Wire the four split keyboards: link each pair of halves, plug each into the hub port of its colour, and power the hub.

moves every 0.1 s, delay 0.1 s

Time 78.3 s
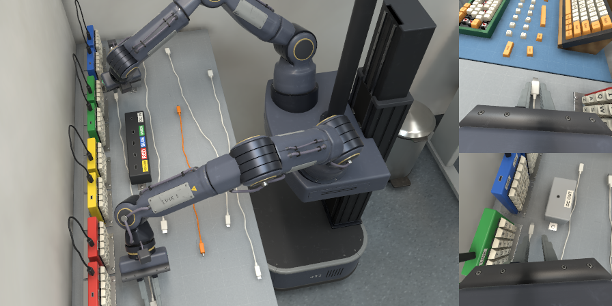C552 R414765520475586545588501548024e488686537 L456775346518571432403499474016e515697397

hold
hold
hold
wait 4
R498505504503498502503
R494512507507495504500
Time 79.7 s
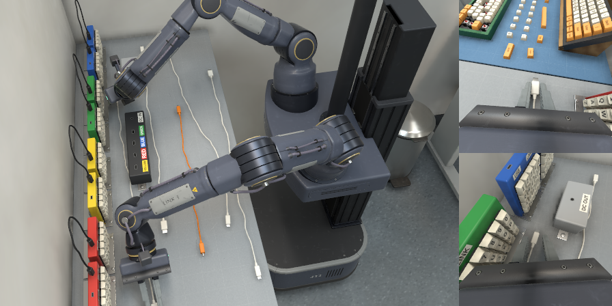C552 R409776523460573555581500558027e485691532 L456774346518571432403499474016e515697397

R499507504501500501473
R500503502
R500501502500500500500
hold
R501500502
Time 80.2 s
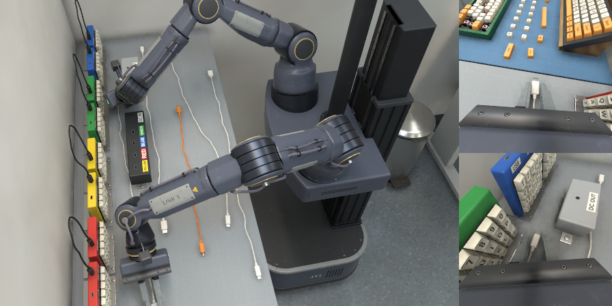C552 R407779525458571557580500559021e484693530 L456774346518571432403499474016e515697397

L501499500
hold
hold
hold
R502495501497503501500 L500494502501498502500
R504489499493506502500 L500487504503495505500
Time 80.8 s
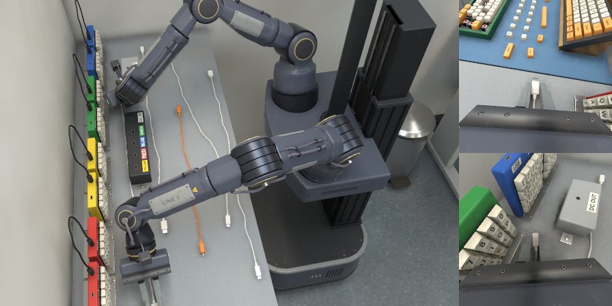C552 R407779525458571557580500560012e484693531 L456774346518571432403499474016e515697397

R505478497488510505500 L499477506506492510500
R506470496485514506500 L497471507508490513500
R506464496482517507500 L496468506510488516500
R503464497481518507500 L496469504511487516500e515492493
R501461497480518508500 L495468503511486517500e514493492
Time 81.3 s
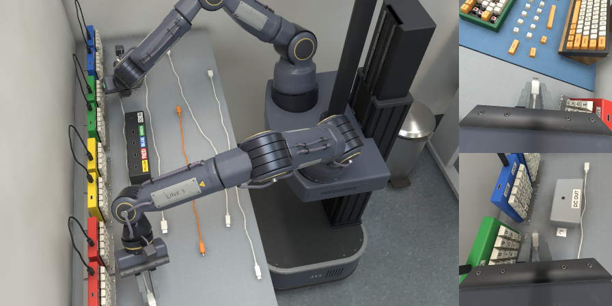C552 R409768523462579548590519540012e488685536 L455763348513581443410486459016e521691396

R500462498480517508500 L495471503510486517500e512493495
R500461498480518508500 L494470503510486517500e511493496
R502463498480518507500 L493470503511487517500e511495496
R506465495480518507500 L491469505511487517500
R510465492480518508500 L490468510510487517500
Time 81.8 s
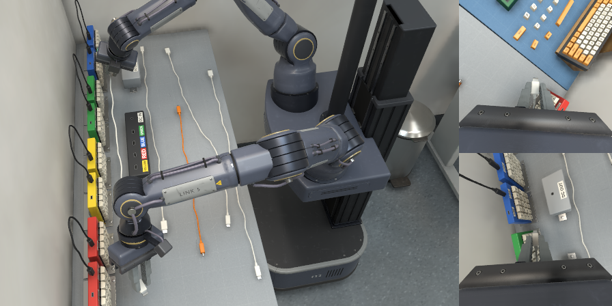C552 R410748522463588529592539498012e496677545 L451747349498593462431472434016e528687393

R513472486481518508500 L488474516510487516500
R513481479481518507500 L485481522510487517500
R507490471480518507500 L483490529511487517500
R502498466481517508500 L482497535510487517500
R499502461480518508500 L482501539511487517500
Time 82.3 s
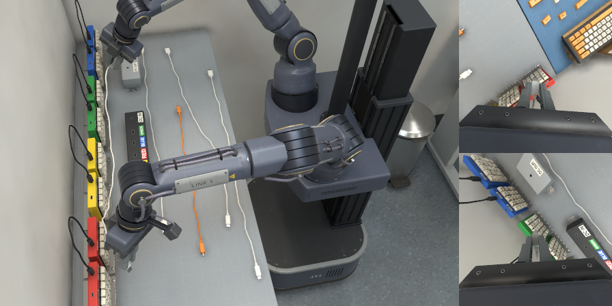C552 R415735512457590510577542453012e504670549 L444736359476594478459469414016e534683393

R497503459480518508500 L483501541511487517500
R496505459480518508500 L486500541511487517500
R494507462480517508500 L489499539510487517500
R490510465480517508500 L492498536511487517500
R486511468480518508500 L493498532511487516500
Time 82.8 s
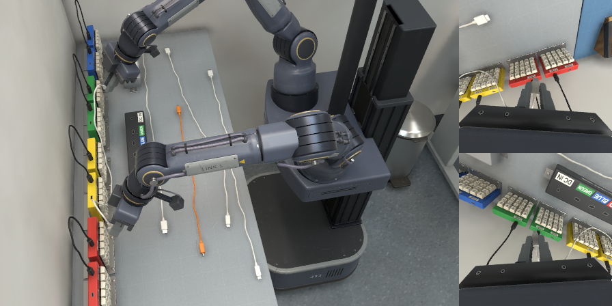C552 R412738491445583495550528418012e504670542 L435736379451586486491479403016e541675397

R482511472481518507500 L494498526510487516500e510492506
R479510476482516507500 L494498522509488515500
R483508484486512506500 L497499514507491512500
R489505490491508504500 L499498508505494508500
R495501496496504502500 L500498504
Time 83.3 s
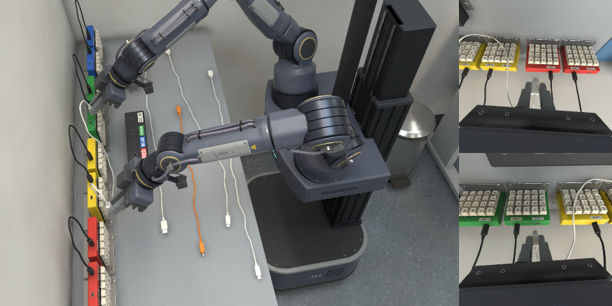C552 R403744476432572487521503402012e501674529 L432736392432572487516497401016e547670401

hold
L501499501500500500500
L501499500
R501500501
R501505501
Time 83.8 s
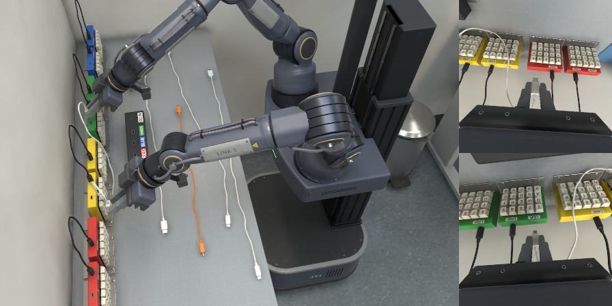C552 R401744475431571487518500402012e501675527 L431736393430571487518500402016e547670401

R501510501
R501511501
R501509501
R501507500
R501506501
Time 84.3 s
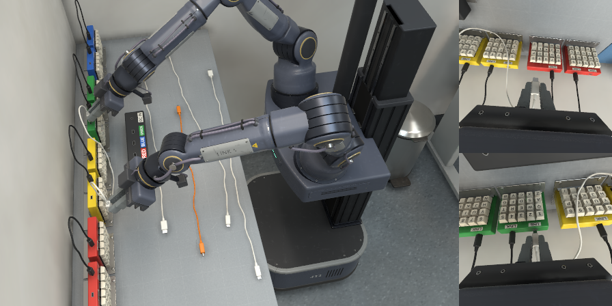C552 R401749475431571487518500402012e500676526 L431736393430571487518500402016e547670401

R501506501
R501509501e495504500
R501513501500500498500
R501518501501500497500
R501519501501500496500
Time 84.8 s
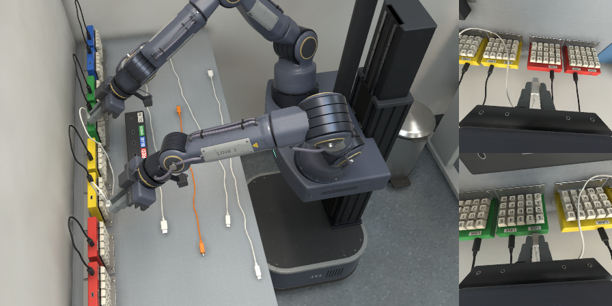C552 R401751475430570487518500402012e499676525 L432736393430571487518500402016e547670401

R501522502
R501523502501500495500
hold
hold
R500500501500500500500 L500500501
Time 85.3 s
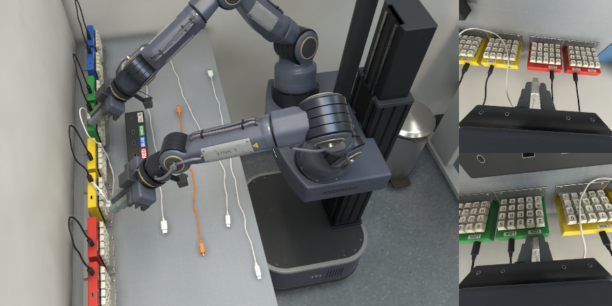C552 R401753475431571487518500402012e498677525 L431736393430571487518500402016e547670401

hold
hold
hold
hold
hold
R500504500500500499500
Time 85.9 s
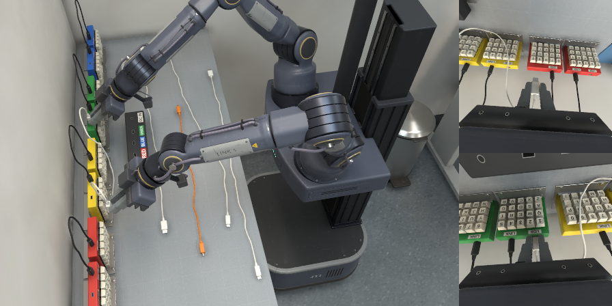C552 R401753475431571487518500402012e499677525 L431736393430571487518500402016e547670401

R499507501
R499504501
R500500501500500500500
R500499501
hold
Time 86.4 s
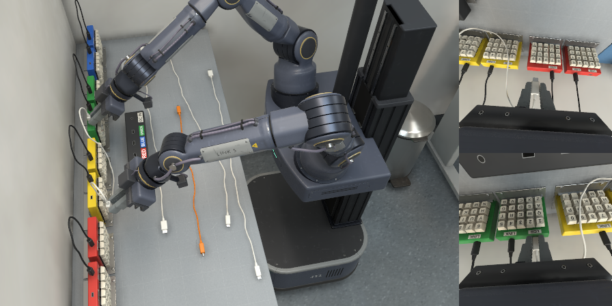C552 R401753475431571488518500402012e498677525 L431736393430571487518500402016e547670401

hold
R500499501500500501510
hold
hold
hold
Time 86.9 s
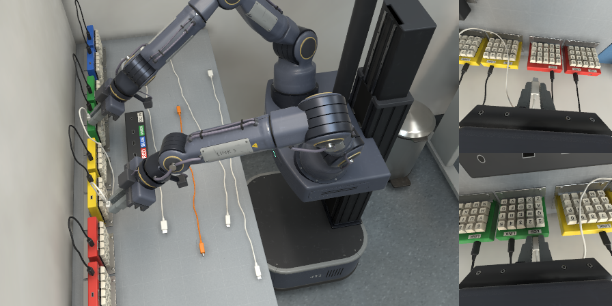C552 R401753475431571488518500402012e499677525 L431736393430571487518500402016e547670401

hold
hold
R501499501
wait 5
R500499501
hold
hold
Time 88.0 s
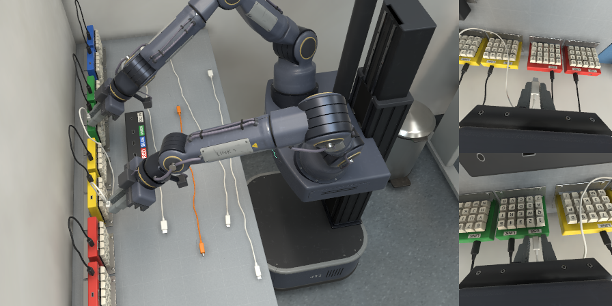C552 R401753475430571488518500402022e499677525 L431736393430571487518500402016e547670401

hold
R505495502 L500498507
R510491503500499499500 L498498514
R516486506502497498500 L497498527
R519484511506493497500 L495498537
R520488521511488494500 L495498544
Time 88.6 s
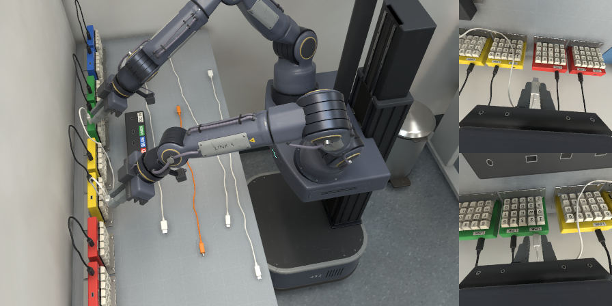C552 R404750476432572487520501402022e501674527 L430736398430571488518500402016e546669404

R518492533514483492500 L495498547
R514495546517480491500 L495499548
R511497555518479490500 L495499546
R509499560518479490500 L496499545
R508499562518479490500 L497499545
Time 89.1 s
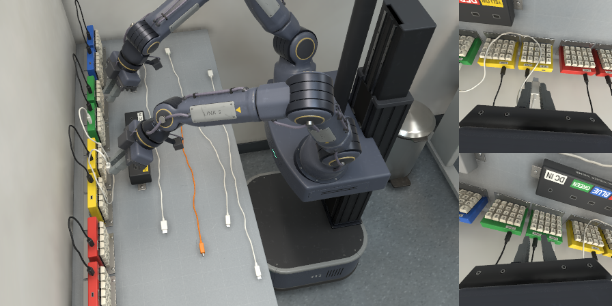C552 R413746495447584489549521415022e503671546 L427735422430571487518500402016e540666413

R509500558518479490500 L499500545e486501515
R510502556519479490500 L500501546
R510505554519479490500 L502503546
R510507552519479490500 L504505546
R510509551518479490500 L506507546
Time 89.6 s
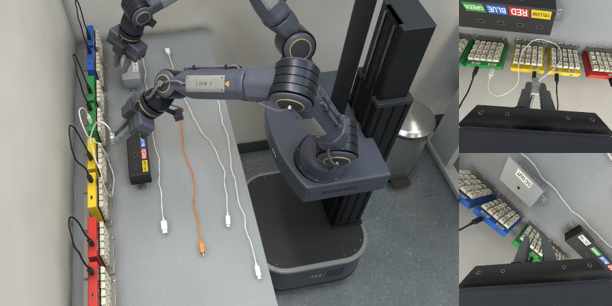C552 R417747526465594502581531450022e505671560 L426736447430571487518500402016e534666423

R510512550518479490500 L508508545
R510515550519479490500 L510511542
R509517549519479490500 L510515539
R508519549518479490500 L510521535
R508521549518479490500 L509527530
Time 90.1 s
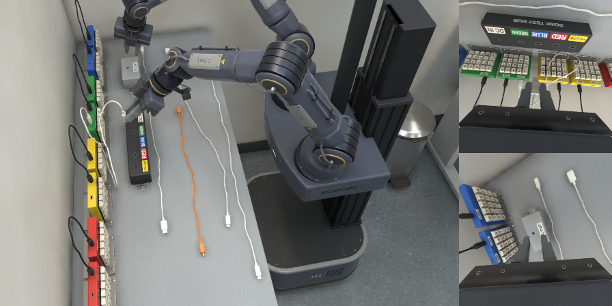C552 R422754553478595523597523495022e505673565 L430742470430571487518500402016e528667435

R508522547518480491500e495508509 L504532520
R507520542516482492500 L498532510500500500500
R505516533513486493500 L494526502
R504511521509491496500 L493516498
R503504509504495498500 L496507498
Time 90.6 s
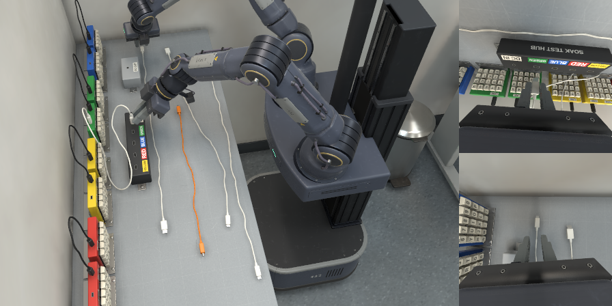C552 R425765576482588544595503533022e503677569 L431757480430571487518500402016e521671445

R502500502
L501499499
hold
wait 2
R501499498 L501499499
R501499497 L501499498
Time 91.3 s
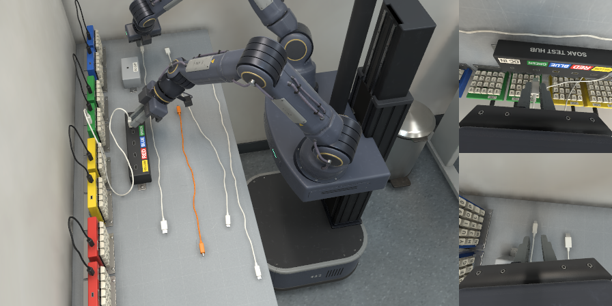C552 R426767579482587546593500537022e502677570 L429760479430571487518500402016e519673445

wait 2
L501499499
hold
L501501500
L501505500
L502507501
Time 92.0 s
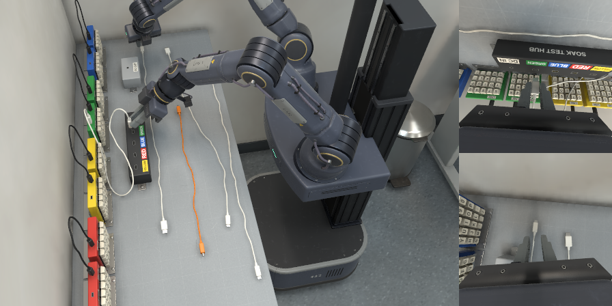C552 R426767578482587546593500537022e502677569 L429760479430571487518500402016e519673445

L502508500
L502507500
L501507499
L501507499
L501508499
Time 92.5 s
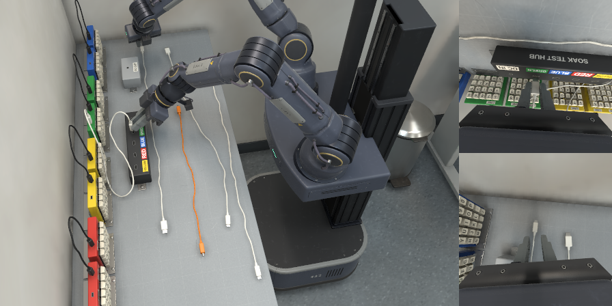C552 R426767578482587546593500537022e502677569 L429764479430571487518500402016e518674447

L501509499500500499500e493506499
L501513499500500498500
L501517498501500496500
L501519498
L501515498
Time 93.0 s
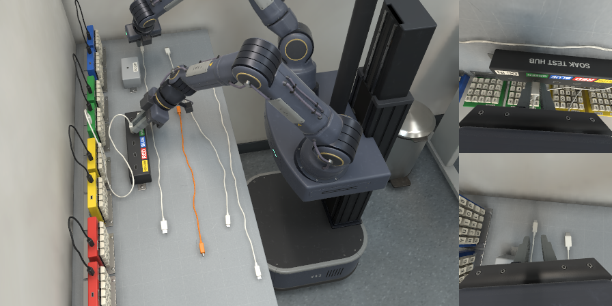C552 R426767578482587546593500537022e502677569 L429767479430571487518500402016e516675447

L501515498500500496500
hold
L501514498
hold
L501512498
L501509498500500497500
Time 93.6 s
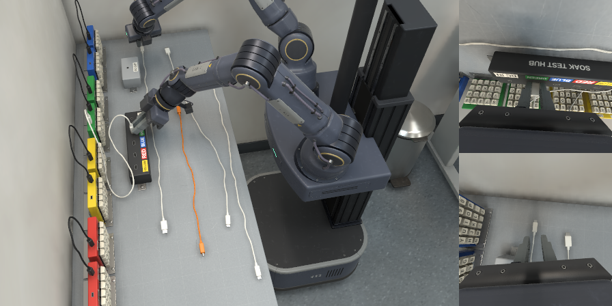C552 R426767578482587546593500537022e502677569 L429767479430571487518500402016e515676447

L501505498500500498500
L501500499500500499500
L501498499500500500500
L501497499
hold
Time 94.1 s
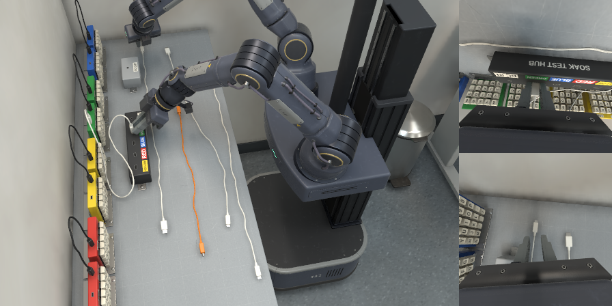C552 R425767578482587546593500537022e502677569 L429767479431571487518500402016e516676447

hold
L501497499500500501510
hold
hold
hold
hold
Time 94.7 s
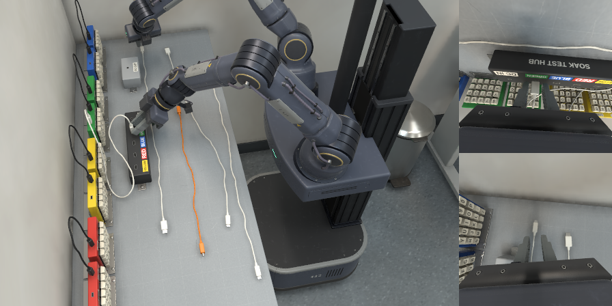C552 R426766578482587546593500537022e502677569 L429767479431571487518500402026e516675447

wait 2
L502500499
hold
L503498499
L506494500
L511489501499501499497
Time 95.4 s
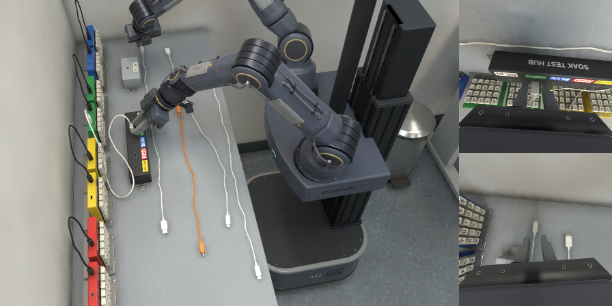C552 R426767578482587546593500537022e502677569 L430766479431571487518500402026e516675447

L518485501498504496500
L524486498496508493500
L527490491492512489500
L529494484490516485500
L529496476489518483500
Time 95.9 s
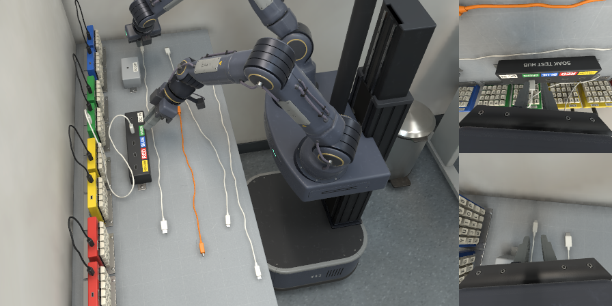C552 R426767578482587546593500537022e502677569 L441761477438578490503490401023e523670441

L529497469489519483500
L527499465489519483500
L523500463488519483500
L519500462488519483500
L515500464488519483500
